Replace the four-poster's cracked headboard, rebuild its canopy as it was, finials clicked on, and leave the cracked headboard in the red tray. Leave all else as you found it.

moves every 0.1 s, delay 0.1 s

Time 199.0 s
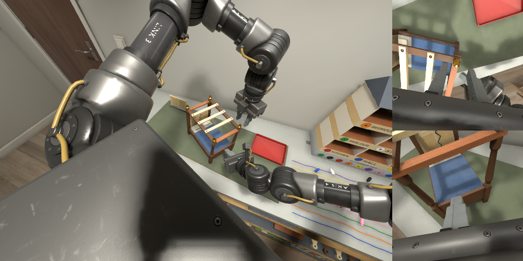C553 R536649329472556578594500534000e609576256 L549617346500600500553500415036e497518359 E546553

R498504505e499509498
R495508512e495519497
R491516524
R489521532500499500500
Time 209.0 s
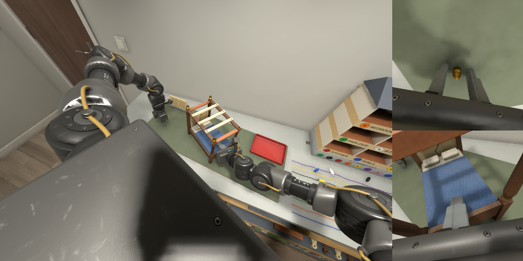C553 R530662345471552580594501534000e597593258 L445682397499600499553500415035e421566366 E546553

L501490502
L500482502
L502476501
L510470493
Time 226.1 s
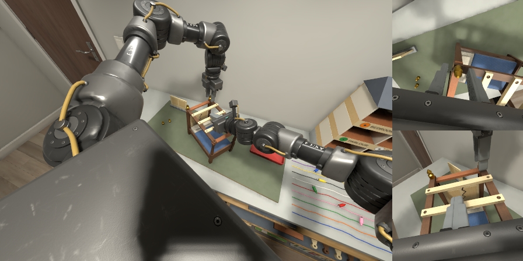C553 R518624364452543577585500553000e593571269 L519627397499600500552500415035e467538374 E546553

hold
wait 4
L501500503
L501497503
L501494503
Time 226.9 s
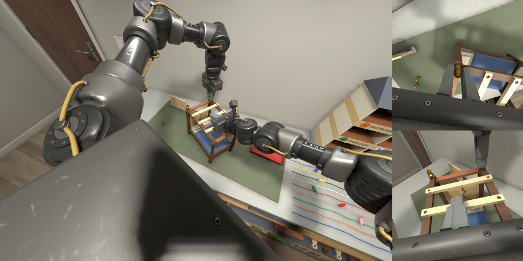C553 R518624364452543577585500553000e593571269 L519627397499600500552500415015e467538374 E546553

L501491503
L501489503
L500491502
hold
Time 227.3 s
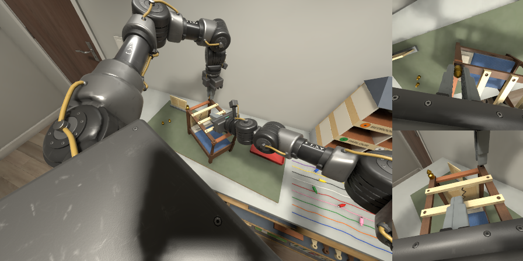C553 R518624363452543577585500553000e593571269 L519624397499600500552500415015e467537373 E546553

hold
hold
hold
hold
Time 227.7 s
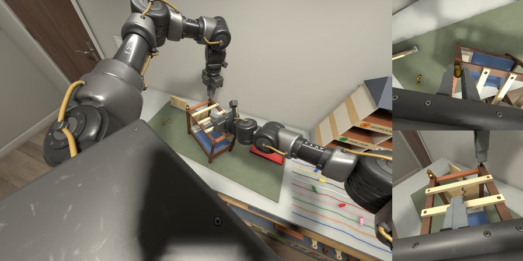C553 R518624363452543577585500553000e593571269 L519624397499600500552500415015e467536373 E546553

hold
hold
hold
hold
L501493503
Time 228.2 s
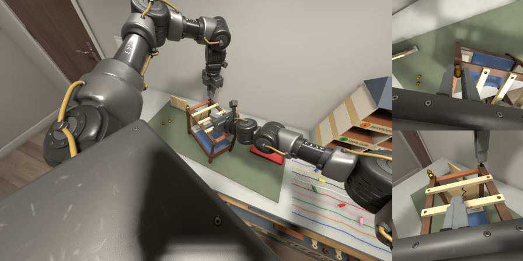C553 R518624363452543577585500553000e593571269 L519623397499600500552500415015e467536373 E546553

L498484503
L486482507
L471490511e476490499
L460508515e469498500
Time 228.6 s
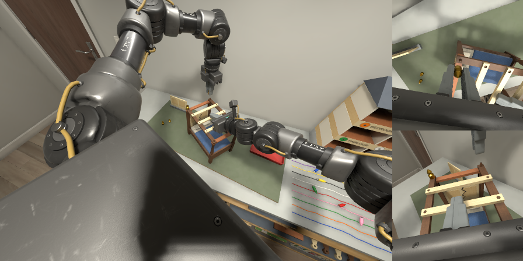C553 R518624364452543577585500553000e593571269 L515618398499600500552500415015e464533373 E546553

L456525517e467508501
L456539517
L459543517
L460544516499499501500
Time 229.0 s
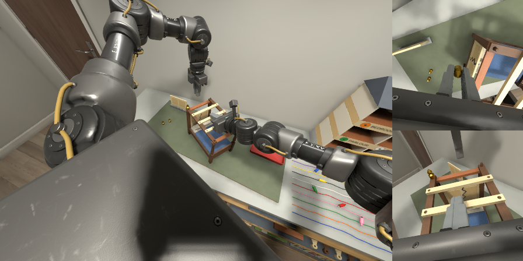C553 R518624363452543576585500553000e593571269 L499627403499600499552500415015e453535373 E546553

L460544515
L461544515e477529500
L461545515e477531500
L460545516
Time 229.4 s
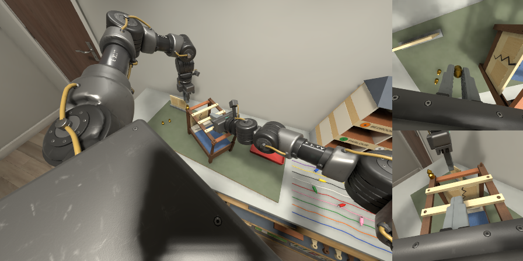C553 R518624363452543577585500553000e593571269 L484643408499600499553500415015e444545374 E546553

L460545515
L460544515
L462544515e492528497
L462546515
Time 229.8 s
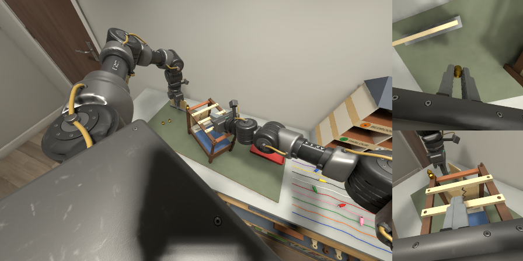C553 R518624363452543577585500553000e593571269 L468660413499600498553499415015e439555373 E546553

L466547513
L475543510
L486536507
L495525504
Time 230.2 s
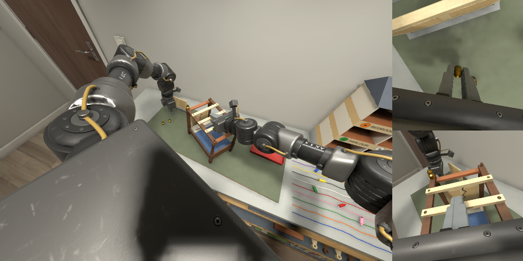C553 R518624363452543577585500553000e593571269 L456676416499600498553499415015e440567372 E546553

L499516502
hold
L501504502
hold
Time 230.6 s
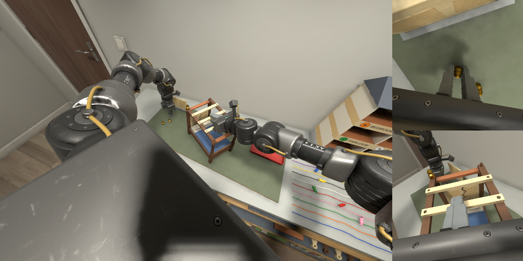C553 R518624364452543577585500553000e593571269 L455681417499600499553500415015e442572371 E546553

hold
L500504502499500501520
hold
hold
hold
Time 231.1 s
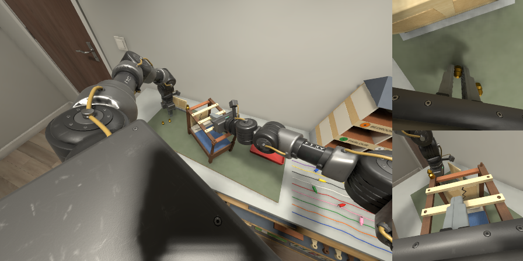C553 R518624364452543577585500553000e593571269 L455681417498600499553500415019e442572372 E546553

hold
hold
hold
hold
hold
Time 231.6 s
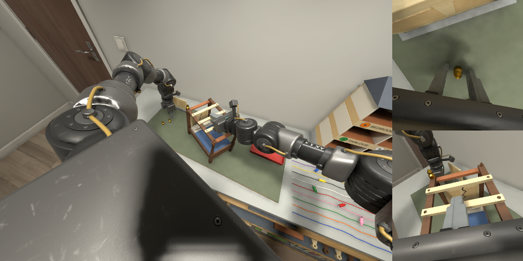C553 R518624364452543577585500553000e593571269 L455682417498600498553500415035e443573371 E546553

L501496502
L501490502
L500482502
L501476500
L506468495
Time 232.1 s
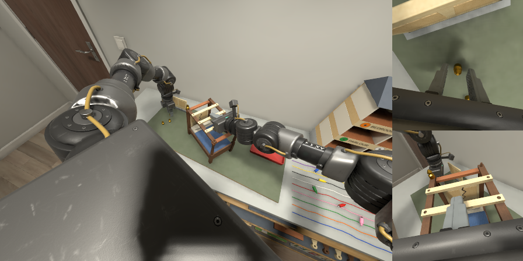C553 R518624363452543577585500553000e593571269 L455678417498600499553500415035e441570372 E546553

L512462489
L519458482500500499500
L522457478
L524457475
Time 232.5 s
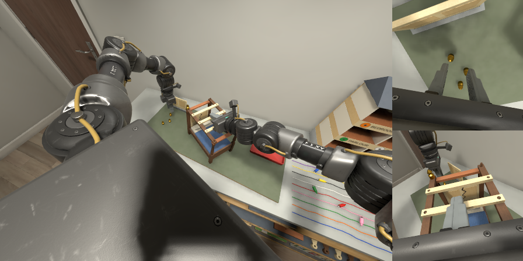C553 R518624363452543576585500553000e593571269 L459663412498600499553500415035e432559371 E546553

L524457475
L525457474
L525458475e495481498
L525457475e498479499
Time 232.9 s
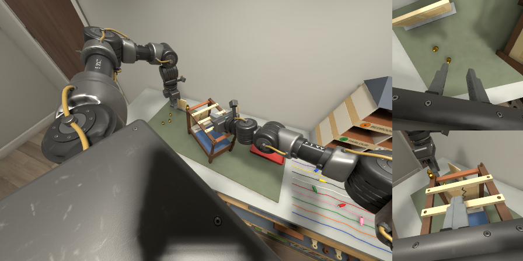C553 R518624364452543576585500553000e593571269 L468646402499600500553500415035e425552369 E546553

L525457475499500500500e501475499
L525458474e506474500
L526459473499500500500e509472500
L527464472e514471501
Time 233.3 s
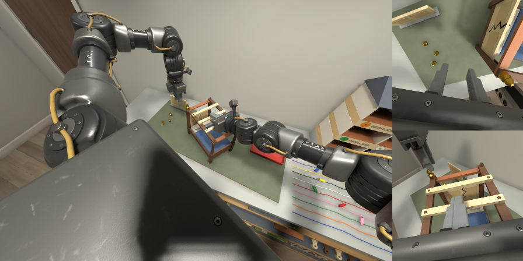C553 R518623363452543576585500553000e593571269 L477628391500600500553500415035e425542368 E546553

L527471472e515474501
L522486478e515484502
L516500486
L509509493
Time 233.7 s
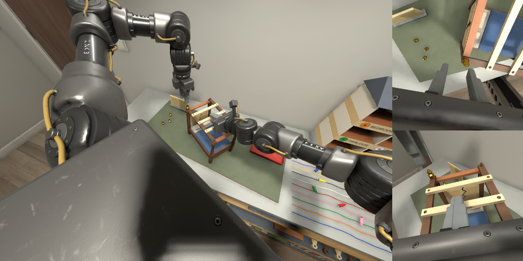C553 R518624364452543576585500553000e593571269 L487616381500600500553500415035e430534369 E546553

L504510499
L501508502
L501504503
hold
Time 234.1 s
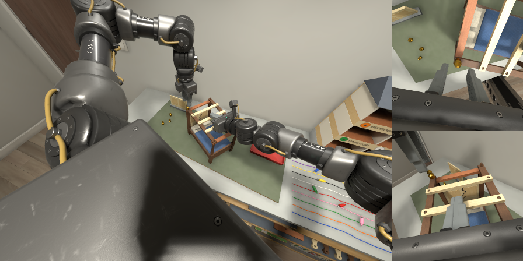C553 R518624363452543576585500553000e593571269 L489619378499600499553500415035e432534369 E546553

hold
L501502502500500500500
L500503503
L500511503
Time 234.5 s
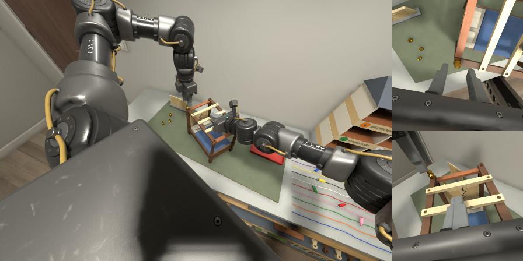C553 R518624364452543577585500553000e593571269 L489619378499600500553500415035e432534369 E546553

L501519503500500500500
L501523503
L502521503
L501514503
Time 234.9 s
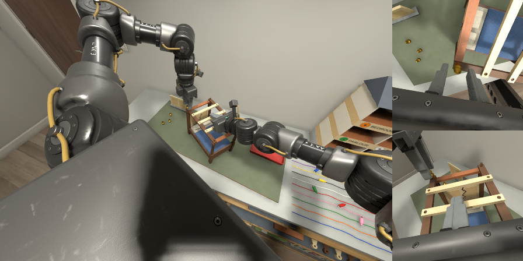C553 R518624363452543577585500553000e593571269 L489625378499600500553500415035e433537370 E546553

hold
hold
L500501502500500499465
hold
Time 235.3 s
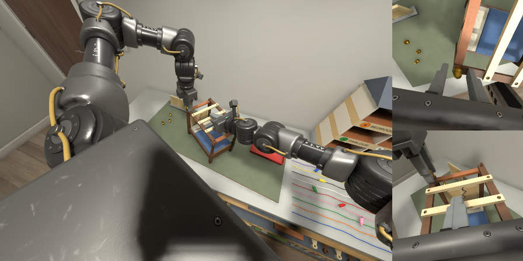C553 R518624363452543577585500553000e593571269 L489627378500600500553500415035e434538371 E546553

L500501502500500500500
hold
hold
hold
hold
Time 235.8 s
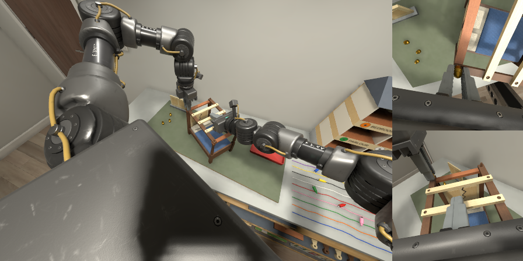C553 R518624363452543577585500553000e593571269 L489627378500600500553500415015e433538370 E546553

hold
L501499503
L501497503
L501494503
L501491503
L501488503
L500492501
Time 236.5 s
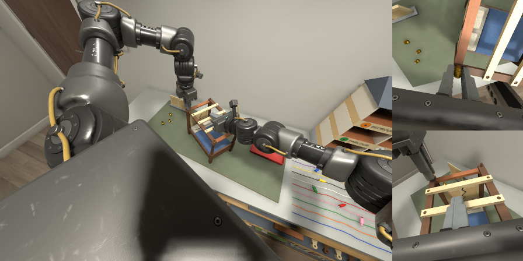C553 R518624363452543576585501553000e593571268 L489626378500600500553500415015e433537370 E546553

L500498502
L501501503
hold
hold
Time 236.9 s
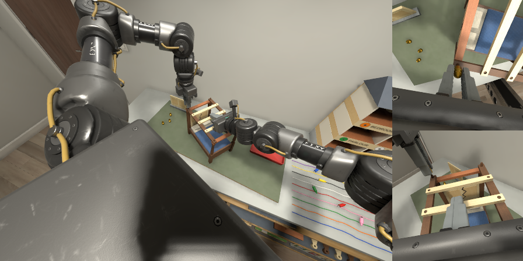C553 R518624364452543577585500553000e593571269 L489623378500600501553500415015e432537370 E546553

hold
R502512500 L496501508
R502507500 L489502516
R501501501 L479502528e485500495
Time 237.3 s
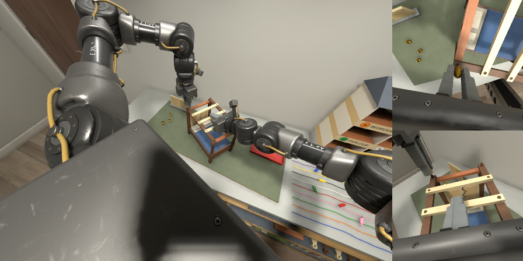C553 R518624363452543576585500553000e593571269 L489623378500600500553500415015e432537370 E546553

R500495501 L472505536
R500488500 L472517536
R500482499 L475533529
R501481499 L480547523
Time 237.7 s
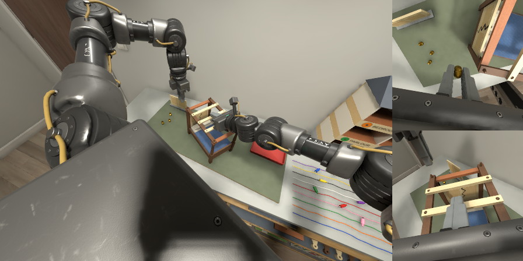C553 R518621362453547575585501553000e594567268 L480625390500600499553499415015e427538367 E546553

R502482499 L484552520
R506488495498501500500e502492501 L486555519e505530504
R513495488497503500500e512487494 L486556518e505531504
R524500476495506500500 L485556517e510530505
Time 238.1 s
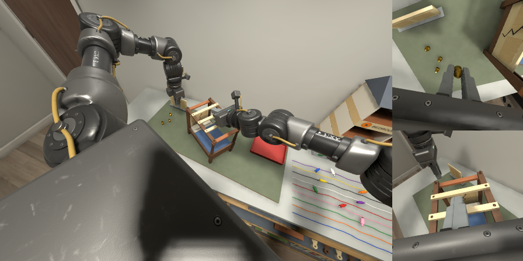C553 R519615362453547575585501553000e595562268 L473644398500600499552500415015e428547369 E546553

R535500466493509500500 L486554516501500500500
R543499459491511501500 L487554515
R546499457491512501500 L490554513
R545501456491512500500 L493547509
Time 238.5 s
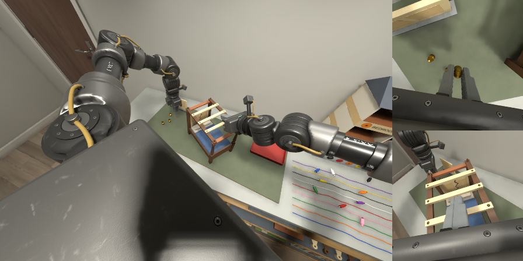C553 R531615351461554575590505543000e606557262 L467665405499600499553500415015e433558370 E546553

R544501457491512500500e530480473 L496537505
R544500457491512500500 L498524502
R545500456491513500500 L499515500
R545500455492513500500
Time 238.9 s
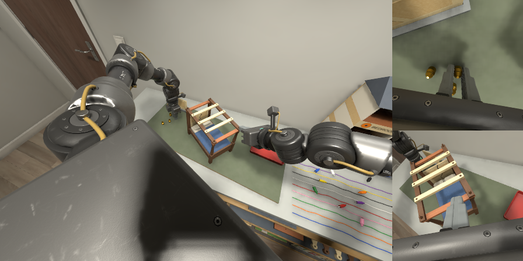C553 R548615334473562574596510527000e618550251 L465680407499600500553500415015e439567370 E546553

R546500456492513500500
R546501457492513500500e520478469
R546500458493514500500e518476468
R546500457493514500500
